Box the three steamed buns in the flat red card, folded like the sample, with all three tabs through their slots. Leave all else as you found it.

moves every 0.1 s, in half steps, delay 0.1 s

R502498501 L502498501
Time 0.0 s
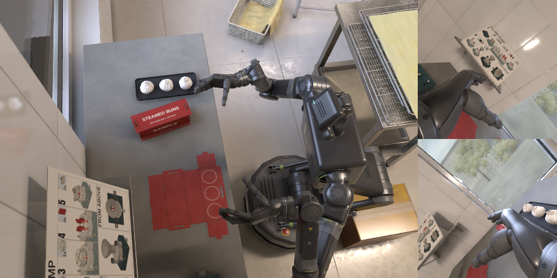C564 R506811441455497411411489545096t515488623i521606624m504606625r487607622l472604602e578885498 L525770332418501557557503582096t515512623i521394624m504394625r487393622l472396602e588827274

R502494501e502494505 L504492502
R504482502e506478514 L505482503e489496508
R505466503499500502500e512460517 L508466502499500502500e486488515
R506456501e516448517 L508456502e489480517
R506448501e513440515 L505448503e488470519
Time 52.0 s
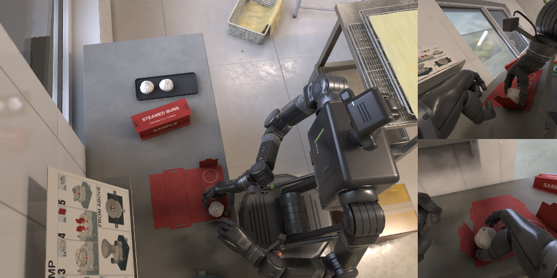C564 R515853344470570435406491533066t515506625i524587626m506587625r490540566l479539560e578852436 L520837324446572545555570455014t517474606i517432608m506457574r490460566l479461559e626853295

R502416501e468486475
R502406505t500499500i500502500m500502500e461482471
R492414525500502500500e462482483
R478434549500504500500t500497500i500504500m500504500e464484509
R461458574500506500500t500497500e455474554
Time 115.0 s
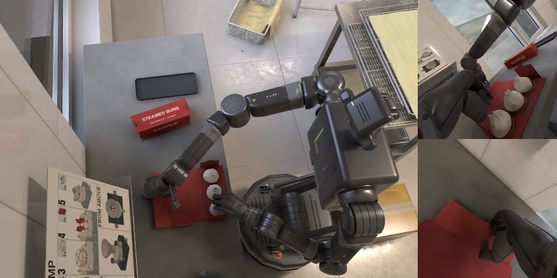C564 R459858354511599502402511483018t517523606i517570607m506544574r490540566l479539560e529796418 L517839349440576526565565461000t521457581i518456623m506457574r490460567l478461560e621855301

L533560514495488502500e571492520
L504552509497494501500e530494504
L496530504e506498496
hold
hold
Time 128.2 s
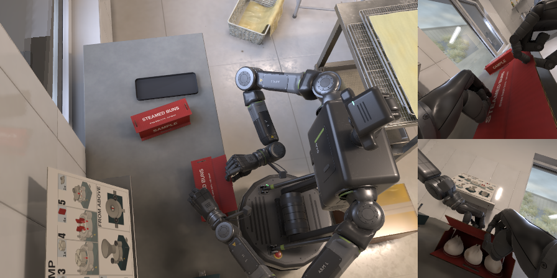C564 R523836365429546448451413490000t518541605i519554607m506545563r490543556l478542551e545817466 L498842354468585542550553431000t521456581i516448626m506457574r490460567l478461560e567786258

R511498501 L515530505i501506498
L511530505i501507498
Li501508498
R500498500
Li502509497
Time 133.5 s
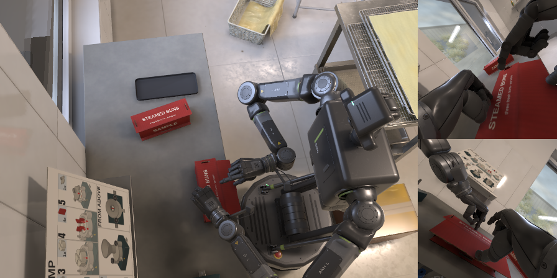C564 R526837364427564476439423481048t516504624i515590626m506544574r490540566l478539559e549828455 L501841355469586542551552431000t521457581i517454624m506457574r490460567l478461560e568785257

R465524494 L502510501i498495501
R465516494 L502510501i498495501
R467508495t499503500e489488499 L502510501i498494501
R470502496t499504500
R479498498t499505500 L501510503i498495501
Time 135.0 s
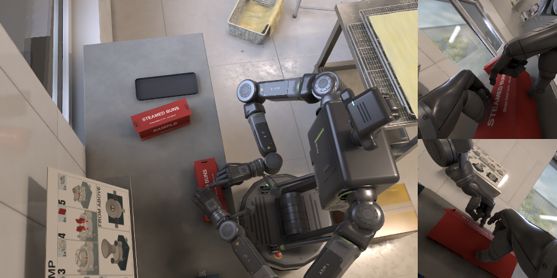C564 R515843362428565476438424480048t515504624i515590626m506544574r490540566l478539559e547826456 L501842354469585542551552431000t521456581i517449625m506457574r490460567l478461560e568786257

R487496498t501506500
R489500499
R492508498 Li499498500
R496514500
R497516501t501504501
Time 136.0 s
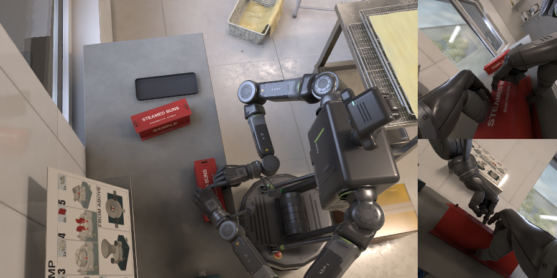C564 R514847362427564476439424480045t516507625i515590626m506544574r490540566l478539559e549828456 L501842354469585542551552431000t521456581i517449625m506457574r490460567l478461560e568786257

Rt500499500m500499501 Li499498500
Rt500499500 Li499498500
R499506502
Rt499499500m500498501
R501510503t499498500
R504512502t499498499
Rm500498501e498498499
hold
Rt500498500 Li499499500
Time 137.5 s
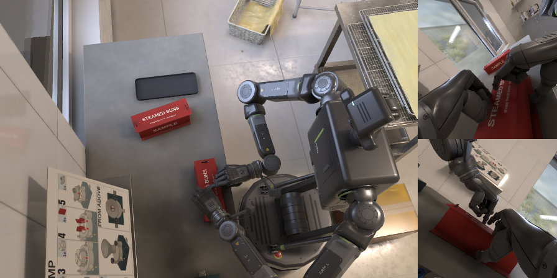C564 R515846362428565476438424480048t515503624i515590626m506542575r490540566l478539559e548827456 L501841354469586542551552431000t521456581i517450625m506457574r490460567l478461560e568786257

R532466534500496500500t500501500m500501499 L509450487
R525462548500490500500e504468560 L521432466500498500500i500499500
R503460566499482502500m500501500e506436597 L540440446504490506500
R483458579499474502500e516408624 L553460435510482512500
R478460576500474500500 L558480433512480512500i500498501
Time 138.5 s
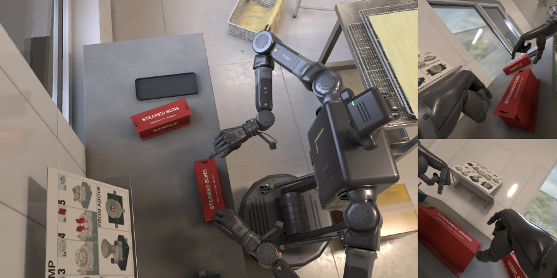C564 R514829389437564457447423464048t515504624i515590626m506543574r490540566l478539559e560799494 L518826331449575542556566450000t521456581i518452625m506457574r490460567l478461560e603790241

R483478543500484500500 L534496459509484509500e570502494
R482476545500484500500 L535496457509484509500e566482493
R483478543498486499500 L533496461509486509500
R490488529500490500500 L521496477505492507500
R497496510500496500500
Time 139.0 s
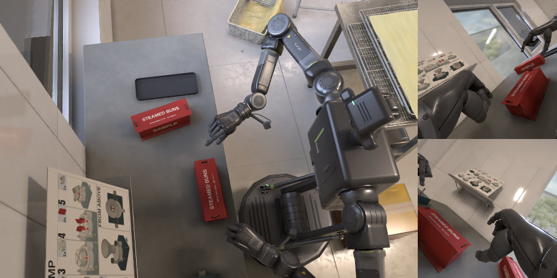C564 R510824400443564449452423457048t515504624i515590626m506543574r490540566l478539559e573788505 L526825320438568540557574463000t521456581i518452625m506457574r490460566l478461560e621788239

R497500501
hold
L500500500
hold
hold
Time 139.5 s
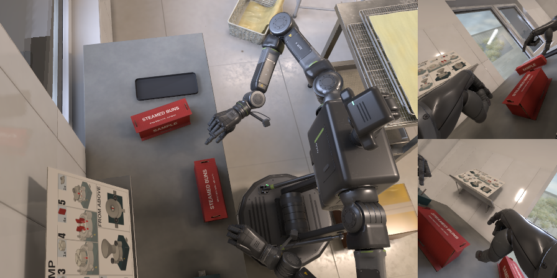C564 R510824400444564448452423457048t515504624i515590626m506543574r490540566l478539559e575787505 L527825320437567540556574464000t521456581i518452625m506457574r490460567l478461560e622787239

R498500499
hold
hold
hold
hold
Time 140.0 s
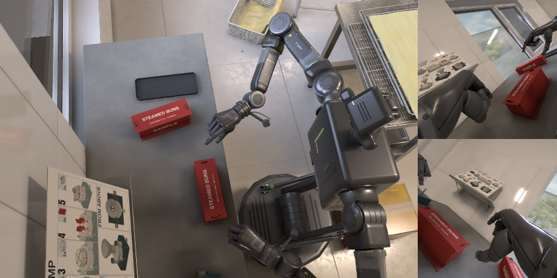C564 R510824400443564448452423457048t515504624i515590626m506543574r490540566l478539559e574788505 L527825320437567540556574464000t521456581i518452625m506457574r490460567l478461560e622787239

hold
hold
hold
hold
hold
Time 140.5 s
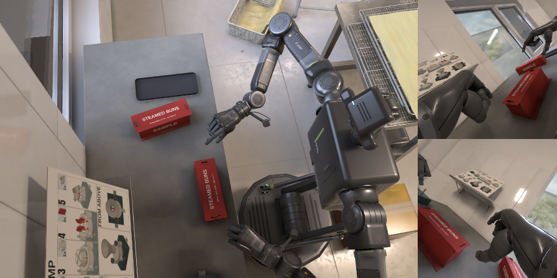C564 R510824400443564448452423457048t515504624i515590626m506543574r490540566l478539559e574788505 L527825320437567540556574464000t521456581i518452625m506457574r490460566l478461560e622787239

done
